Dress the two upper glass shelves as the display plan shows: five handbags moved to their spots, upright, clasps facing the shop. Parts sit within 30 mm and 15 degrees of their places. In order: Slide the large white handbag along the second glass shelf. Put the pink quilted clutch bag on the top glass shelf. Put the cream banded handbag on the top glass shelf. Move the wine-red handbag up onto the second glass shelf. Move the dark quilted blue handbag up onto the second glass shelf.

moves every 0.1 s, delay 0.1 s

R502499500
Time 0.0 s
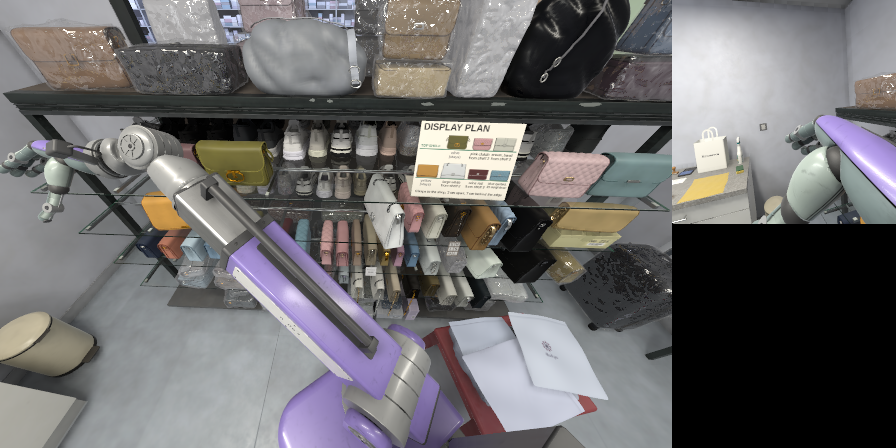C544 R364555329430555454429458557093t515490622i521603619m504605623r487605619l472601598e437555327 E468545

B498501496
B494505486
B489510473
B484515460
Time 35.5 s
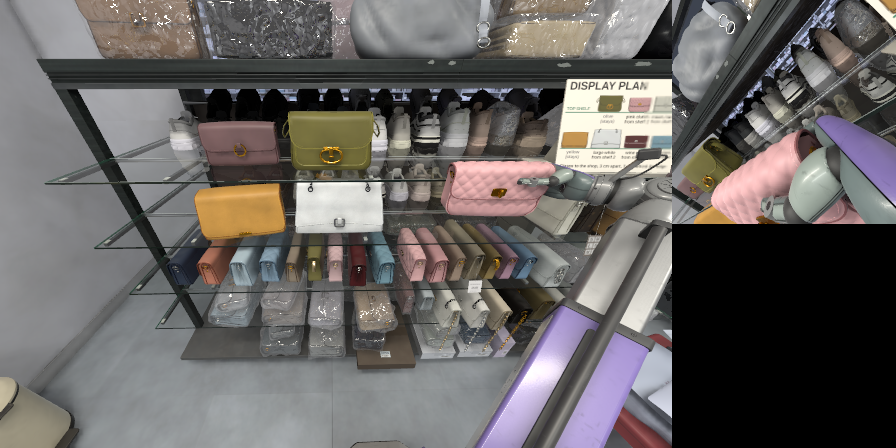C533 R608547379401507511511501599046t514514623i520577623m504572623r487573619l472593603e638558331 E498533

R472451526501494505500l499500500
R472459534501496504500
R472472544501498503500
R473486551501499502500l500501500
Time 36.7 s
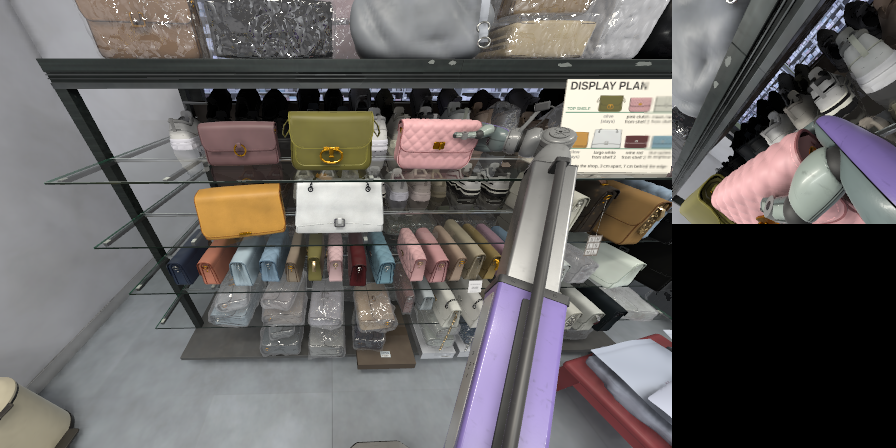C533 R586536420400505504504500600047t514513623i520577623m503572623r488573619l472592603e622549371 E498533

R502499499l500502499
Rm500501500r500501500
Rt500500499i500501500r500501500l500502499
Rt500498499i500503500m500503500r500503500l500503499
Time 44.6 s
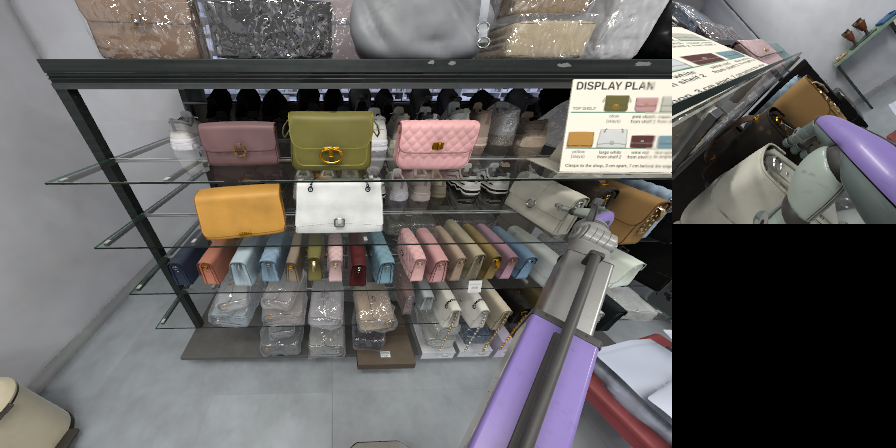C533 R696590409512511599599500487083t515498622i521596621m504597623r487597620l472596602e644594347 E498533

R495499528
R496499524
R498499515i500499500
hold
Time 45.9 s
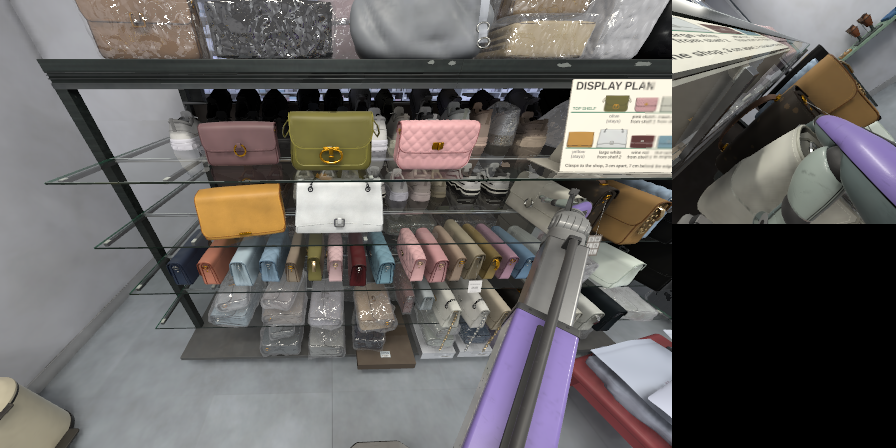C533 R694590420512511599599500488081t515498622i521599620m504588623r487589619l472596602e643594356 E498533

Rm500495500r500495500
Rm500495500r500495500
Rm500495500r500495500
Rm500495500r500495500
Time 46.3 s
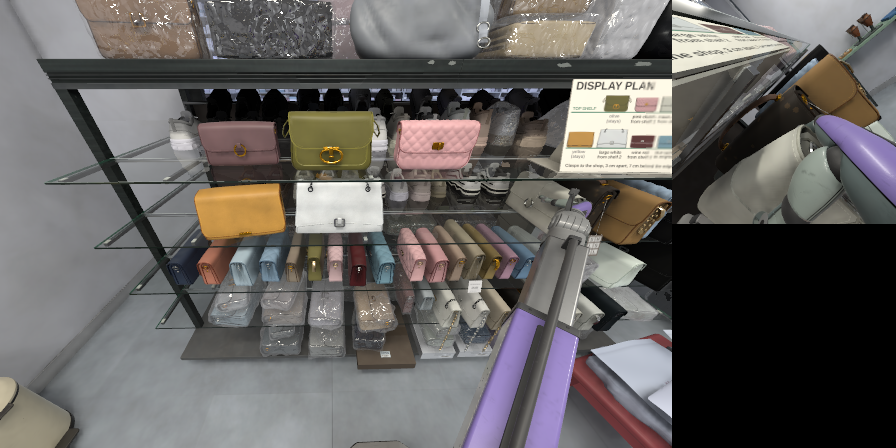C533 R694590420512511599599500488079t515498622i521601620m504581623r487582620l472596601e643594356 E498533

Rm500495500r500495500
Rm500495500r500495500
Rm500495500r500495500
Rm500495500r500495500
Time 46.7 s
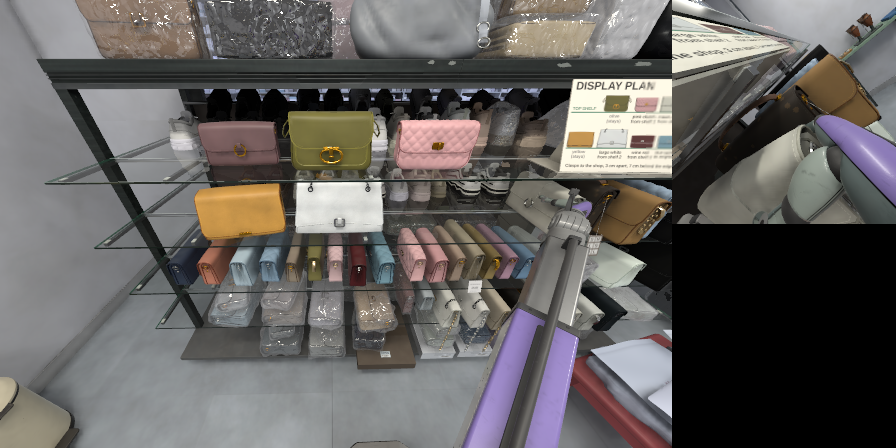C533 R694590420512511599599500488076t515498622i521601620m504575623r487576620l472596602e643594356 E498533

Rm500495500r500495500
Rm500495500r500494500
Rt500509501i500497501m500498499r500510500
Rt501526500i500488503m500495498l500499500
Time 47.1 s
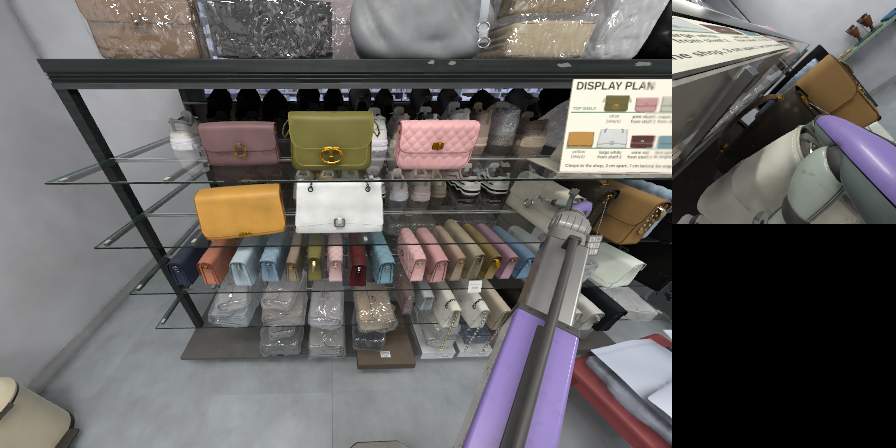C533 R694590420513510599599500487072t515499622i521601620m504571623r487573620l472596602e643594356 E498533

Rt502540495i499481503m500490496r500509499l500498501
Rt502534494i499481503m500486495l500499500
R500498499t502535490i499481501m500476492r501494499l500502499
R500493496502500500500t502536488i500488500m501472491l500501500
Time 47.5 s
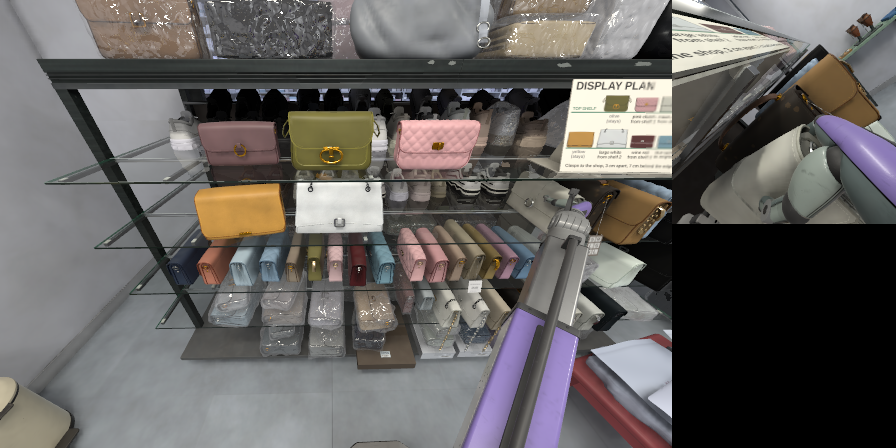C533 R694590420512511599599500488048t516513623i520581624m504572623r487581619l472595602e643594356 E498533

R499487492504500500500t502537488i500495500l500503499
R498484487504500500500i501500500r500495500
R497485485504500500500m499473489r500495500l500499500
R498490489
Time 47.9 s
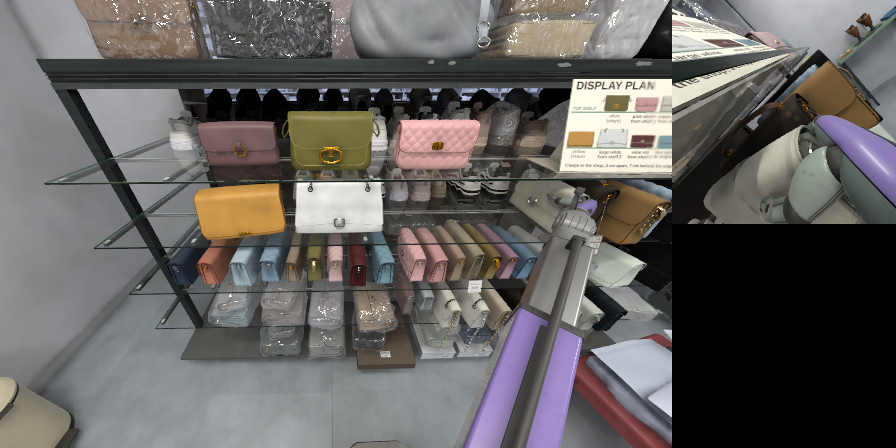C533 R694586416512507599599500488047t515513623i521578624m504571625r488574619l472597601e643591352 E498533

R499494494i500498500r500496500l500499500
Ri500497500r500496500l500503499
Rl500504498
hold
R498496497502499500500i499497500r501499500l500499500
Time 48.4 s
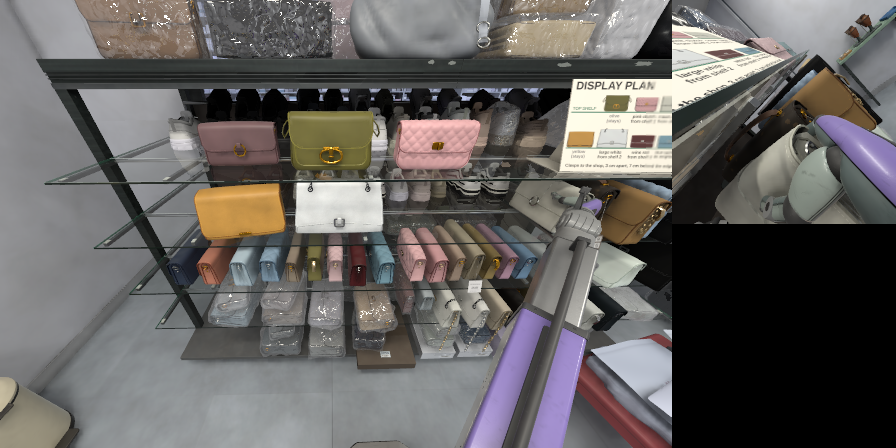C533 R694585415512506599599500488046t515513623i521579624m499570624r487571619l472599600e643591351 E498533

R496492492503497499500
R494489487503494499500t502537488m506473489l501500500
R492489484503491500500l500502499
R490490483502488501500
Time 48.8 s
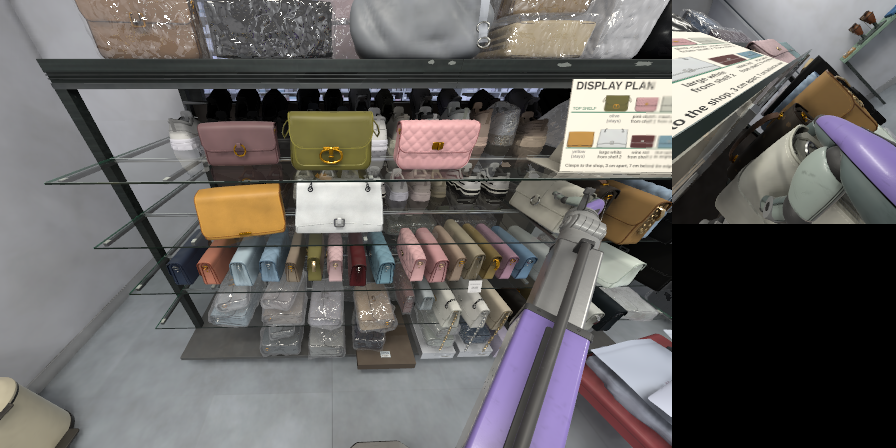C533 R693583413509504600600500491046t515513623i520579623m498569624r487571619l472598600e643590348 E498533

R487491481501486501500
R485492480500483501500t501537488m507473488r501501500l500499501
R484494479500481501500
R483495480500479500500
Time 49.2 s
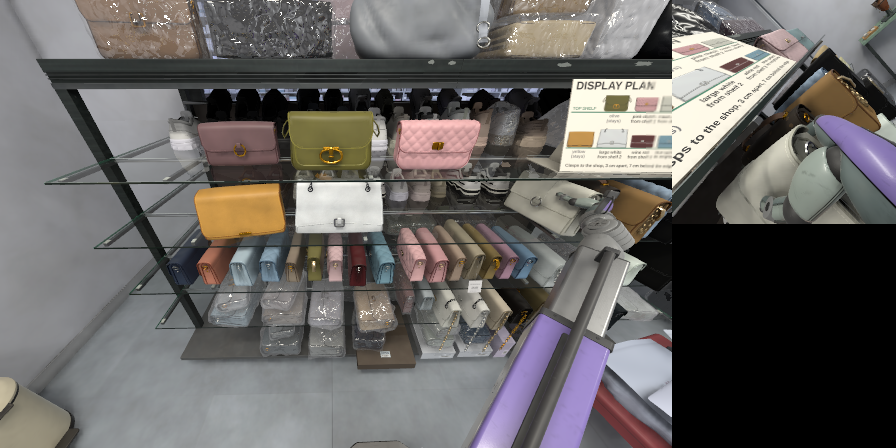C533 R687580405487504599599501512046t515513623i520579623m499569624r487571619l471599600e647588335 E498533

R483495480500479500500t500537488r501498500l501498501
R483495480499479500500
R483496480499479499500
R483496480499479499500r500499500l500498501
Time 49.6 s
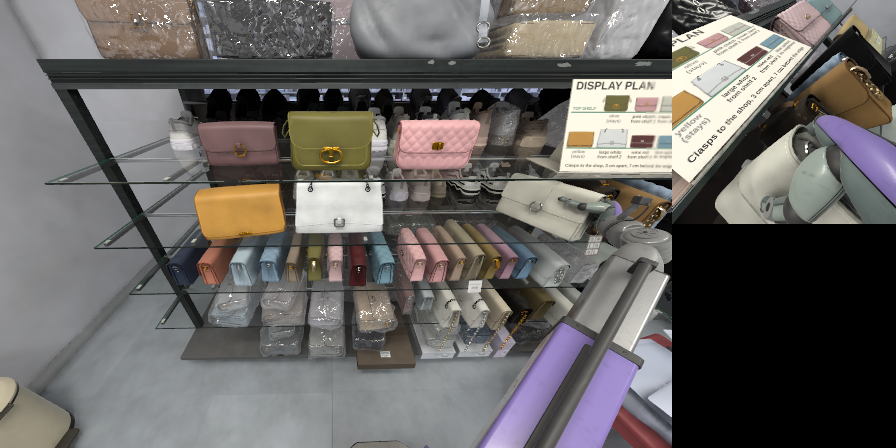C533 R679579398461505592592502539046t514513623i520578623m500570624r487571619l472597601e654586326 E498533

R484495480499479499500
R484494480499478499500
R484493480499478499500t500537488m505472487r500501500l500498501
R484492480499479499500
